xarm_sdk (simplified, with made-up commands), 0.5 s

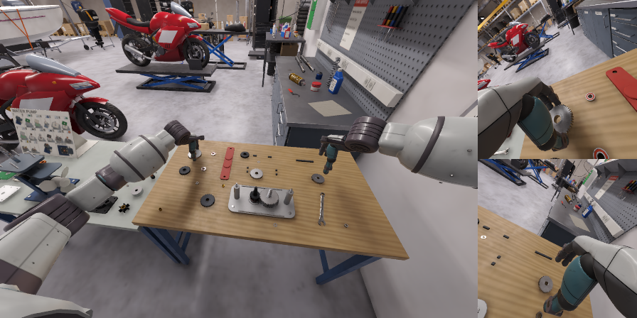R 693 -304 179, 0 -1 -100, 99 -17 0, 90, tips 21 3 153, 34 113 155, 9 113 154. L 799 346 59, 1 -1 -100, -96 -26 -1, 66, tips 21 -14 153, 34 -100 155, 9 -101 154. Base. Camera 157 11 670, 71 9 -70, 12 -99 0
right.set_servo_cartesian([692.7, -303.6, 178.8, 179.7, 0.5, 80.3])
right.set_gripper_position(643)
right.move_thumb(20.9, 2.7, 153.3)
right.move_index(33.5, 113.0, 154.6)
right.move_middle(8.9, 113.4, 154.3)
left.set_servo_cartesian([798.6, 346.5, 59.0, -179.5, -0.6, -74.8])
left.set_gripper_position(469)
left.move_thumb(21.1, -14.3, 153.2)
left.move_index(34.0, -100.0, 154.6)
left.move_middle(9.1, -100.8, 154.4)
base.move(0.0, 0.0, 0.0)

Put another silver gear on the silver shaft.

right.set_servo_cartesian([692.7, -303.9, 178.5, 179.7, 0.5, 80.3])
right.set_gripper_position(644)
right.move_thumb(21.0, 3.4, 153.3)
right.move_index(33.7, 113.4, 154.6)
right.move_middle(8.9, 113.2, 154.3)
left.set_servo_cartesian([739.8, 238.2, 89.4, -179.8, -0.4, -78.4])
left.set_gripper_position(364)
left.move_thumb(22.7, -39.0, 150.0)
left.move_index(32.7, -87.9, 153.5)
left.move_middle(8.9, -88.4, 152.2)
base.move(-0.1, -0.1, 0.0)
